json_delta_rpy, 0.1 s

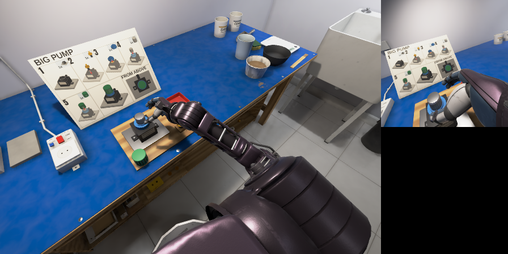R 505 -156 154, 47 66 -58, 81 -58 0, 61, tips 13 3 105, 20 76 106, 6 76 106, -8 34 55, -18 33 50. Base. Camera 110 -48 580, 48 -36 -80, -60 -80 0

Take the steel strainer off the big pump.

{"arm": {"position": {"x": 7.9, "y": 7.2, "z": -7.5}, "rotation": {"roll": 0.1, "pitch": -0.4, "yaw": 0.3}}}
